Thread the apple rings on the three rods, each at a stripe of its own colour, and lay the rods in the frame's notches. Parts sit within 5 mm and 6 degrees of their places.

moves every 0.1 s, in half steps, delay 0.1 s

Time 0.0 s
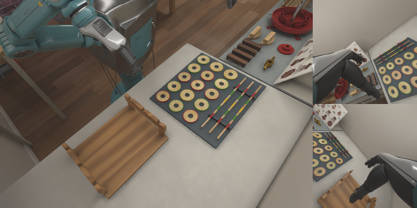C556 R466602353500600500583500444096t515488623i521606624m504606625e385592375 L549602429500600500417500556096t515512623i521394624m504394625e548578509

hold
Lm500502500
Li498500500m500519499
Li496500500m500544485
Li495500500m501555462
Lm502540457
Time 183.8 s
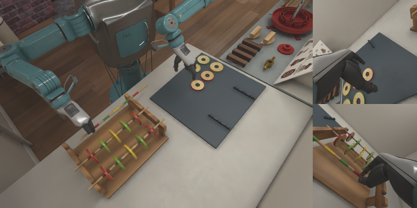C556 R425662330507600493570490429000t515536624i517554625m506545566e348626395 L523664396501600500421501561052t515499625i515407625m507457574e548611468

R470500468511500512500 L568556502500492500500
R484500483 L554544502
R496500493 L537534501
L518518500e505504505
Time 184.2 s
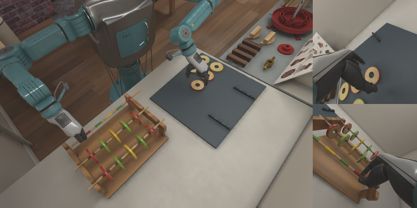C556 R420662324500600500570500429000t515536624i517554625m506545566e353625391 L536675396500600500418500557052t515499625i515407625m507457574e554618472

R500500500 L506506501
hold
L500500500500498500500
hold
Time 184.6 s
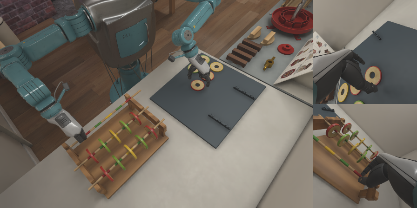C556 R420662324500600500570500429000t515536624i517554625m506545566e353625391 L538677396501600500418501557052t515499625i515407625m507457574e555618473

hold
L498512500
L498524500
L498528500
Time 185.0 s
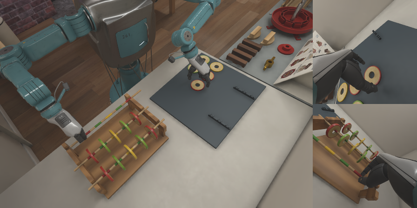C556 R420662324500600500570500429000t515536624i517554625m506545566e353625391 L538679396501600500417501556052t515499625i515407625m507457574e555619473

L500524498
L500516500
L500506500
hold
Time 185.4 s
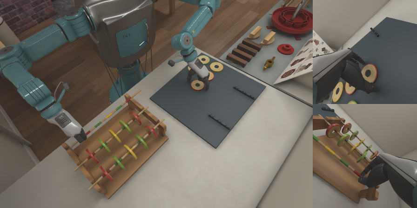C556 R420662324500600500570500429000t515536624i517554625m506545566e353625391 L538683396501600500417501556052t515499625i515407625m507457574e554622472

hold
Lt500496500i500506500
Lt500490500i500511500
Lt500490500i500512500
Lt500490500i500505500
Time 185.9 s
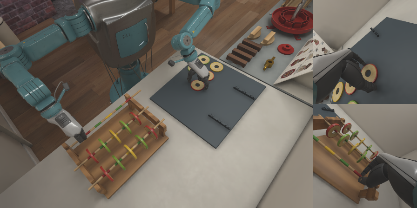C556 R420662324500600500570500429000t515536624i517554625m506545566e353625391 L538683396501600500417501556043t515494625i515415625m507457574e554622472

Lt500501500
Lt500497500i500505500m500500498
L498490499498500500500m500500497
L492470500495502503500t500496500i500505500m500500497
L477454497486504511500t501495500m500500497
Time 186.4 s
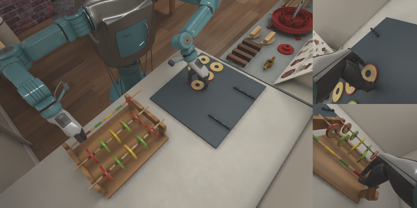C556 R420662324500600500570500429000t515536624i517554625m506545566e353625391 L537682396500600499417501556041t515493625i515417625m507457573e554622472

L456448496473506523500i501505500m500500497e521488528
L435452493462506532500m500500497e524500531
L415460489457508537500e520516524
L402472486456510539500t500495500m500499498e513532513
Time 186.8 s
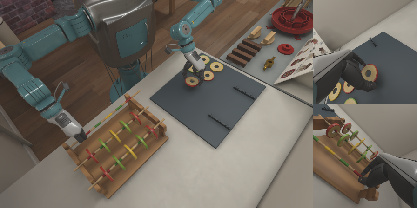C556 R420662324500600500570500429000t515536624i517554625m506545566e353625391 L528672394486597482420499559041t515493625i515417626m507457569e558620477

L393480484456510539500e505546503
L389482483456508539500e496556493
L387484484454508540500e489568486
L391488483456510539500e479578482
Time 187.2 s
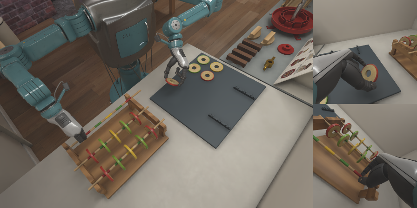C556 R420662324500600500570500429000t515536624i517554625m506545566e353625391 L505666390458579454424498565041t515493625i516417626m507456567e559628478

L397488481457510537500e471584480
L414494477464506531500e464580480
L438506472473504523500e463570484
L463510476483504514500e473548490
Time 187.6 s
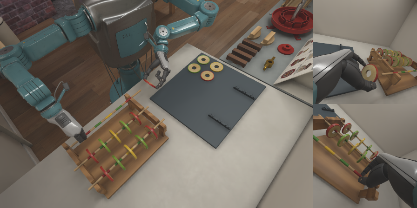C556 R420662324500600500570500429000t515536624i517554625m506545566e353625391 L483662385438549438429499570041t515493625i516417626m507456567e553645474

L485506489491502506500e489522496
hold
hold
hold
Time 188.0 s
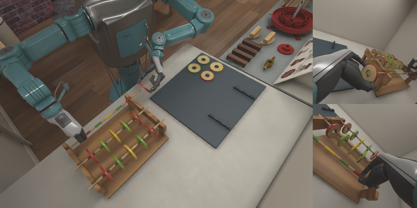C556 R420662324500600500570500429000t515536624i517554625m506545566e353625391 L478663382434539436430500571041t515493625i516417626m507456567e550651472

L491502488495500505500
R498502499 L479504474490500511500
L472504470488500511500e465544490
R500500498 L473502472490500511500e461550493
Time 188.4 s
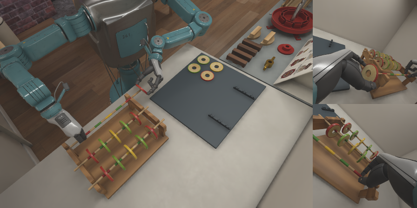C556 R420663324500600500570500429000t515536624i517554625m506545566e353625391 L475664378433533434430500572041t515493625i516417626m507456567e548654471

L479496480494500508500
R500494500 L487486487
R500482500 L492474492
R500468500 L494464493
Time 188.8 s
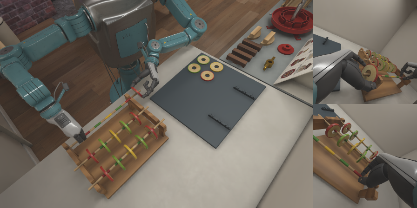C556 R420662324500600500570500429000t515536624i517554625m506545566e353625391 L471661374431528433430500572041t515493625i516417626m507456567e542660469

R500456500 L494456493503498497500
R500454500 L489450488506498492500e495446470
R500464500 L478460478513500485500
R500482500 L465478467518500481500
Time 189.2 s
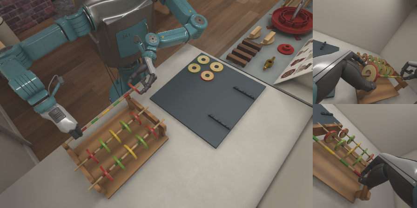C556 R420653324500600500570500429000t515536624i517554625m506545566e354624390 L469652372433532433430500571041t515493625i516417626m507456567e541653465

R500494500 L451492456517500484500e449430448
R500502500 L444498447510500489500e439438453
R500518500 L454516453506500492500e441470467
R500536500 L465534467507500494500e452498479
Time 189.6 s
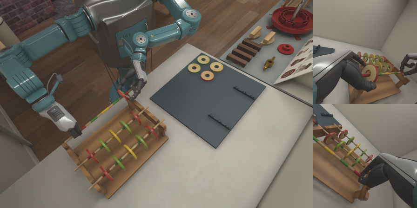C556 R420652324500600500570500429000t515536624i517554625m506545566e354623390 L459651362437546437430500571041t515493625i516417626m507456567e530639454

R500548500 L478546478508500492500e464508488
R500550500 L485550487510500489500e471506490
R500532500 L488536493515500484500
R500516502 L490518494518500481500
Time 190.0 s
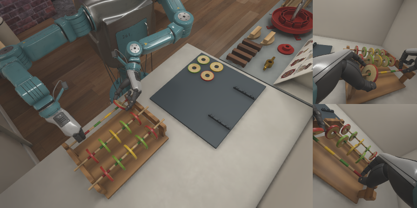C556 R420661324500600500570500429000t515536624i517554625m506545566e353625391 L454661358440554441430500571041t515493625i516417626m507456567e522639451

L495506497513500487500
hold
R500500500
hold
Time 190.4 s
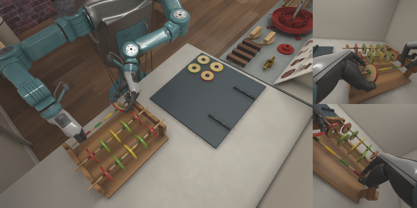C556 R420662324500600500570500429000t515536624i517554625m506545566e353625391 L453663358445563446430500571041t515493625i516417626m507456567e518636449

Lt500496500i500504500
Lt500499500i500501500
Lt500501500i500499500
Lt500501500i500499500
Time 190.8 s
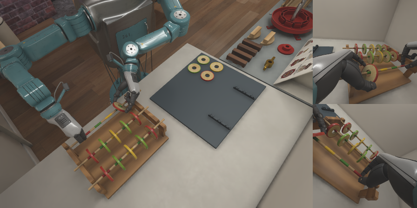C556 R420662324500600500570500429000t515536624i517554625m506545566e353625391 L453663358445563446430500571042t515493625i515417626m507456567e518636449

Lt500502500i500498500
Lt500503500i500497500
Lt500503500i500497500
Lt500501500
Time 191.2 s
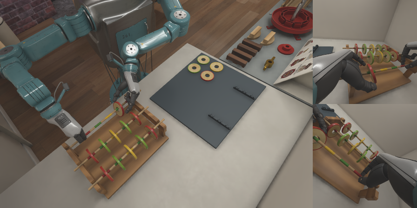C556 R420662324500600500570500429000t515536624i517554625m506545566e353625391 L453663358445563446430500571046t515496625i515414626m507456567e518636449

hold
Lt500499500
L502496501
L508480506504498499500
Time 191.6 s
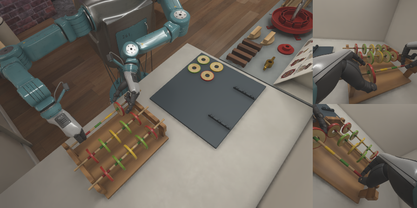C556 R420662324500600500570500429000t515536624i517554625m506545566e353625391 L453663358445563446430500571047t515496625i515413626m507456567e518636449

R502500501 L516462515505496497500
R516500515 L529450528509492494500i500497500m500500503e526454506
R533500533 L547448542515490492500t500501500m500501505e538428512
R551500552 L566462554518486490500m500501505e547432518
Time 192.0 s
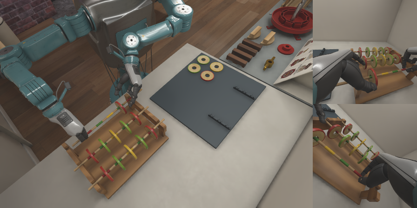C556 R422663326500600500570500429000t515536624i517554625m506545566e353625391 L458655362449567447427498568047t515496625i515411626m507456568e521631450

R565500565 L576482560520486489500m500500504e551454523
R574500571 L568494552519488491500e544472522
R579498574 L555494542517490492500m500500502e534466521
R580500578502500500500 L546496538515490492500e527458520
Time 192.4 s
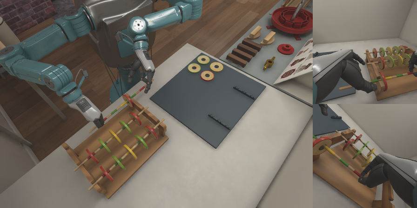C556 R436662340500600500570500429000t515536624i517554625m506545566e354625390 L473651374458577452421495561048t515496625i515410626m507456573e531620454

R577500574 L548494536513490493500e525464521
R569500566 L548494536513490493500e525476521
R556500555 L546494536513492495500e525482521
R540500540 L546496536513492495500
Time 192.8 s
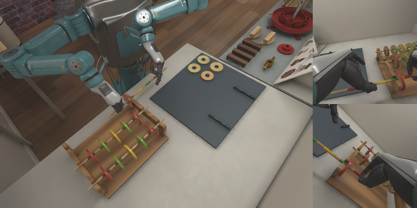C556 R451662355500600500570500429000t515536624i517554625m506545566e361623385 L483650382466583456416494554048t515496625i515410626m507457574e537613459

R527500527 L548496536513492493500
R516500515500500500500 L548496536513490493500
R508500506 L546496536513490493500
R503500503 L546496536513492493500
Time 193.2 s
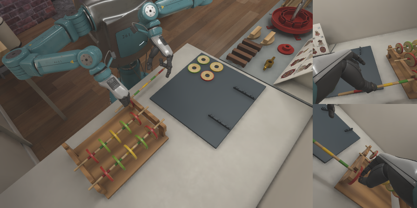C556 R457662360500600500570500429000t515536624i517554625m506545566e366623382 L494649390472588462413493548048t515496625i515410626m507457574e543610463

R500500500 L548496536513492493500e520484522
R497500497 L548496536513490493500e520482524
R492500492 L548500538515490492500
R484500485 L558518544519488491500
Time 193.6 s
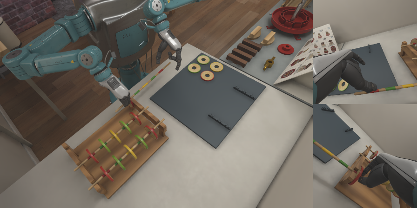C556 R456662360500600500570500429000t515536624i517554625m506545566e366623382 L504649398479593468409494541048t515496625i515410626m507457574e547608468

R476500477 L567538550520486489500
R465500465 L570550553522484489500e524506525
R452500454 L568556552522484489500e521492528
R436500439 L568558552522484489500e519492526
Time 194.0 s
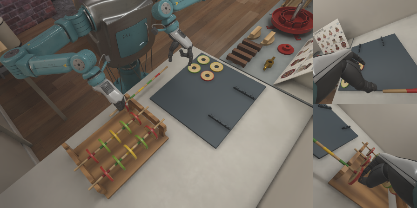C556 R450662354500600500570500429000t515536624i517554625m506545566e363623384 L518657410489598481405495531048t515496625i515410626m507457574e553609474

R426500429 L566558552522484489500e513492522
R422502422 L562558547520484489500e510492518
R420500422 L552558539518488490500
R423500428 L538552530513492493500
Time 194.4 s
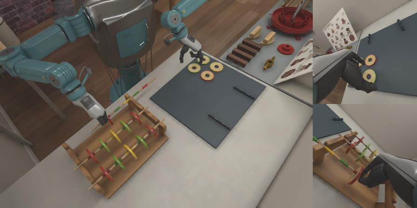C556 R435662338500600500570500429000t515536624i517554625m506545566e355625389 L532670421498600495402499519048t515496625i515410626m507457574e557607480

R431500434 L525542519507494496500
R446500447 L512522509
R460500460 L505508503
R478500478
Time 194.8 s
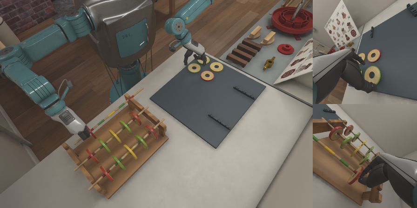C556 R421663325500600500570500429000t515536624i517554625m506545566e353626391 L537677424501600500401501516048t515496625i515410626m507457574e559610481

hold
hold
hold
hold
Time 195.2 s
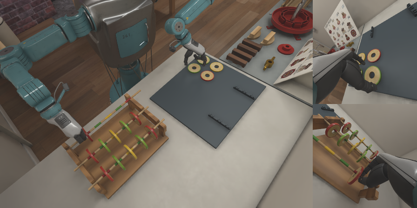C556 R420663324500600500570500429000t515536624i517554625m506545566e353626391 L537677424501600500401501516048t515496625i515410626m507457574e559611481

R516500517
R535500535
R553498551
R567498564
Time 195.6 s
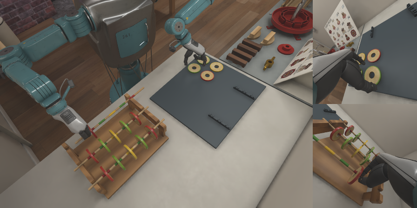C556 R424663328500600500570500429000t515536624i517554625m506545566e353626391 L537677424501600500401501516048t515496625i515410626m507457574e559611481

R575500573e513490487
R580502578
R580500578
R578502576 L500500500
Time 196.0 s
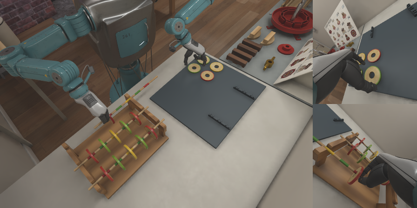C556 R441662344500600500570500429000t515536624i517554625m506545566e356624389 L537677424501600500401501516048t515496625i515410626m507457574e559610481

R569500566
R558500554
R540500540
R527500527
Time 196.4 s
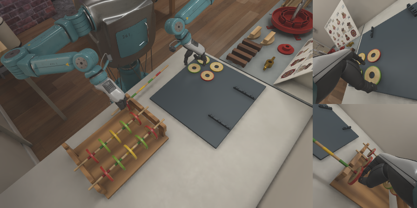C556 R454662357500600500570500429000t515536624i517554625m506545566e364623383 L537677424501600500401501516048t515496625i515410626m507457574e559610481

R516500515
R508500508
hold
hold
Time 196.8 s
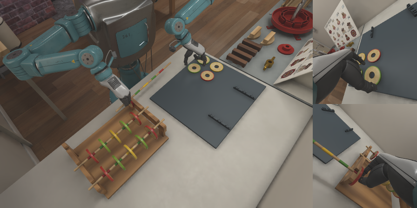C556 R457662360500600500570500429000t515536624i517554625m506545566e367623381 L537677424501600500401501516048t515496625i515410626m507457574e559610481

R497502497
R492502492
R484500485
R476500477
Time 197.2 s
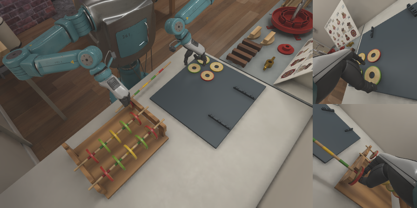C556 R456663359500600500570500429000t515536624i517554625m506545566e366623382 L537677424501600500401501516048t515496625i515410626m507457574e559610481

R465500463
R452500452
R436500439
R425498427
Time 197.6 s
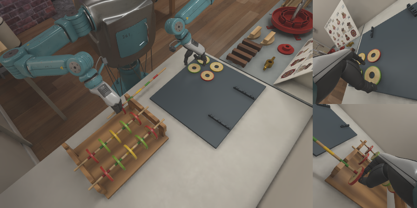C556 R448663351500600500570500429000t515536624i517554625m506545566e361624385 L537677424501600500401501516048t515496625i515410626m507457574e559610481

R420500422
R420500422
R425498425
R431500432
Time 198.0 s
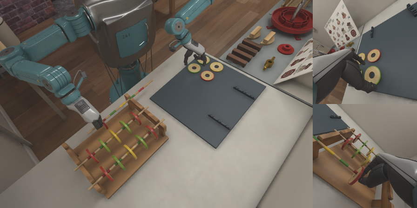C556 R431662334500600500570500429000t515536624i517554625m506545566e354626390 L537677424501600500401501516048t515496625i515410626m507457574e559610481

R444500445
R458500461
R479500480
R494500493
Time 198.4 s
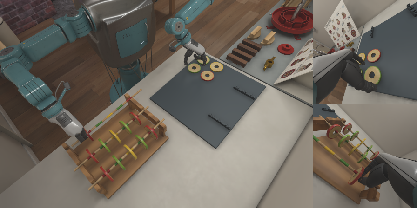C556 R420662324500600500570500429000t515536624i517554625m506545566e353626391 L537677424501600500401501516048t515496625i515410626m507457574e559610481

hold
hold
hold
L500512500t500503500i500497500
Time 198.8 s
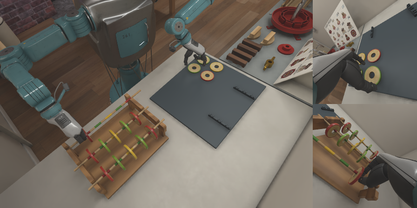C556 R420662324500600500570500429000t515536624i517554625m506545566e353626391 L537677424501600500401501516048t515496625i515410626m507457574e559610481

L500522500
L500528500
L500526500
L500516500
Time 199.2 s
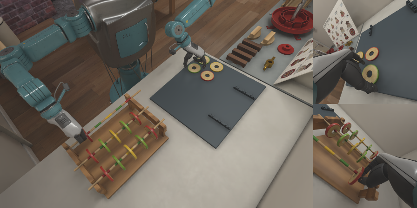C556 R420662324500600500570500429000t515536624i517554625m506545566e353626391 L537682424501600500401501516052t515499625i515407626m507457574e559613480

hold
hold
hold
hold
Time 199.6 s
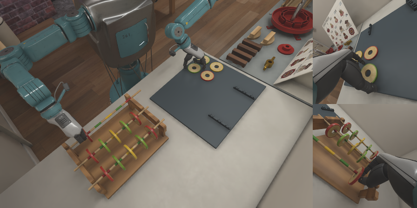C556 R420662324500600500570500429000t515536624i517554625m506545566e353626391 L537683424501600500401501516052t515499625i515407626m507457574e559614480

Lt500496500i500504500
Lt500491500i500510500
Lt500489500i500511500
Lt500494500i500504500
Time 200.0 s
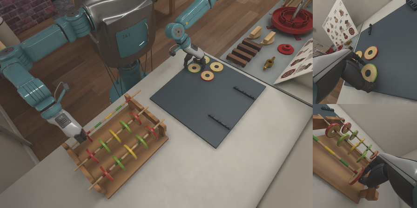C556 R420662324500600500570500429000t515536624i517554625m506545566e353626391 L537683424501600500401501516044t515494625i515414626m507457574e559614480

Lt500498500i500502500m500500499
Lt500497500i500503500m500500497
L498492499t500496500i500505500
L493474497497502503500m500500497
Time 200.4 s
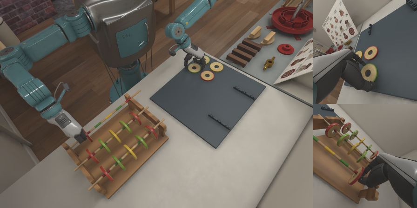C556 R420662324500600500570500429000t515536624i517554625m506545566e353626391 L537683424501600500401501516042t515493625i515415626m507457572e559614480

L483460490489508507500t500495500m500500497
L466456479476514512500t501495500m500500497
L449456467465518518500m500500497e509490519
L436460457458522522500i501505500e510496518
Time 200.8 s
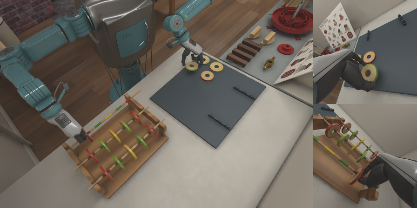C556 R420662324500600500570500429000t515536624i517554625m506545566e353626391 L531675421494599488403497523041t515492625i515415626m507457569e560611482

L424466450455524525500e506508507
L414476442455524525500e503522493
L409482435455524525500e495534479
L406486434455524525500e489542472
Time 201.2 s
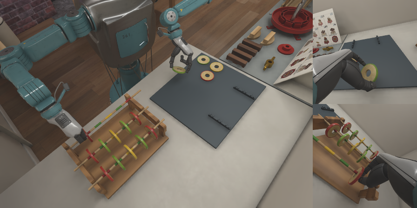C556 R420662324500600500570500429000t515536624i517554625m506545566e353626391 L514667408473587460409491542041t515492625i516416626m507457567e561613483

L405488436455524525500e486550468
L405488436452524524500e482562465
L409490435454524523500e480594468
L415492436458522522500e476624475
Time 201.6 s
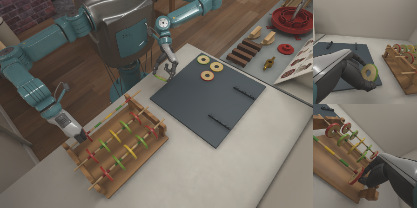C556 R420662324500600500570500429000t515536624i517554625m506545566e353626391 L493664393450564441420493560041t515492625i516416626m507457567e558623476

L429500445464518521500e467628483
L448508455471514515500e470602493
L468510469480510509500
L486508485489504505500
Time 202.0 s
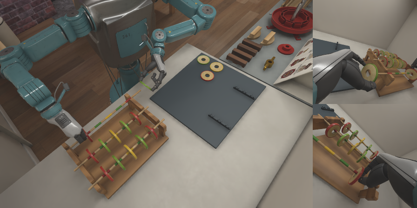C556 R420662324500600500570500429000t515536624i517554625m506545566e353626391 L479663382436542436429499570041t515492625i516416626m507457567e552646472

Rt502505499i500496499
hold
hold
hold
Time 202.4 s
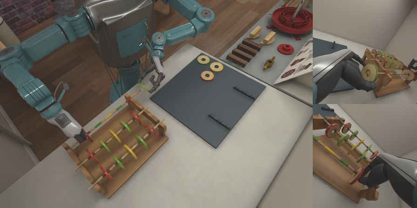C556 R420662324500600500570500429000t516536624i516555626m506545566e353626391 L478663381435539435430500571041t515492625i516416626m507457567e550650472

hold
L487502489495500505500e485526497
L474504477492500510500e470550495
L471504472489500513500
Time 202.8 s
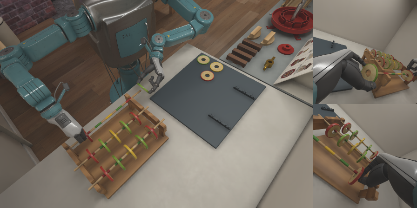C556 R420662324500600500570500429000t516536624i516555626m506545566e353626391 L476663380434536435430500571041t515492625i516416626m507457567e549652472

L473502473488500511500
R500498500t500505499i501494498 L479496480
R500494500 L487486487497500503500
R500482500 L492474492
